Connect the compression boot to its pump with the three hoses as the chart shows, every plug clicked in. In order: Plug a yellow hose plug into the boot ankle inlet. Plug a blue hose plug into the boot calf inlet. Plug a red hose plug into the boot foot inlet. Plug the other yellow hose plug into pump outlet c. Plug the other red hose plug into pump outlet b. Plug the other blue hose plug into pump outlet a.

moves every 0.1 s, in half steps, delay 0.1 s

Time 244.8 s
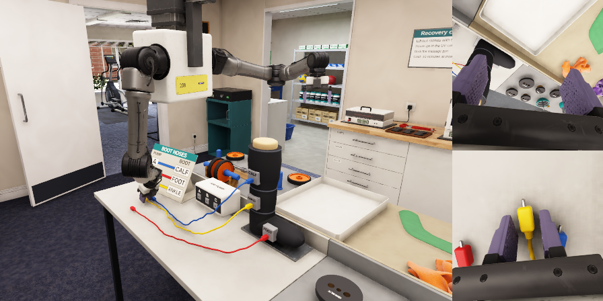C517 R392677597465589528563500578031e414597512 L601548588504600491595493468094e566523663

hold
hold
hold
hold
hold
hold
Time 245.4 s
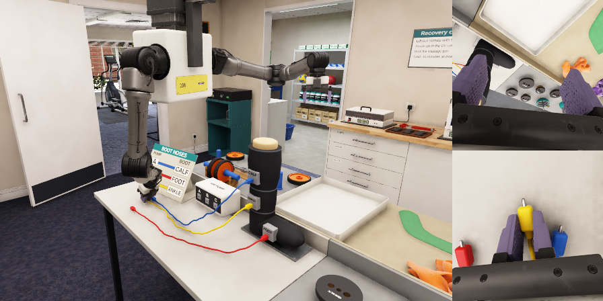C517 R392677597465589528563500578016e414597512 L601548588504600491595493468094e566523663

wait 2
R502478500500506500500
R504454498500512500500
R516444491500522500500
R531452483500532500500
R547470474500538500500
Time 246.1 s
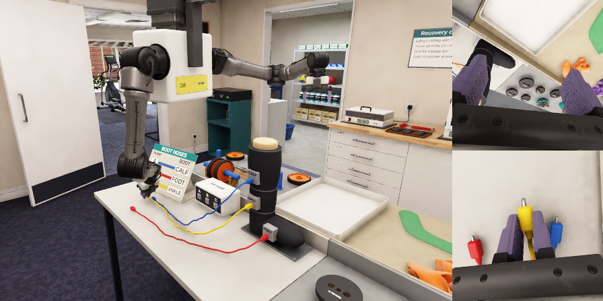C517 R394669596467589531569500572016e412596507 L601549588504600491595493468094e566523663

R555486466500540500500
R559494464500540500500
R561496466500540500500
R561496466500540498500e489486464
R559496464500538498500
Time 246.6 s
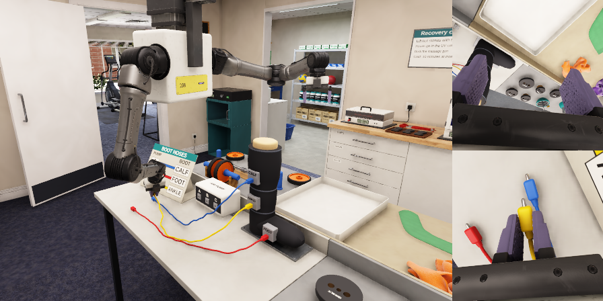C517 R408665588480589540590501544016e407592494 L601548587504600491595493468094e566523663

R561496464500538500500
R561498464500540500500
R561498464500540500500
R559496462500540500500
R559496462500540500500
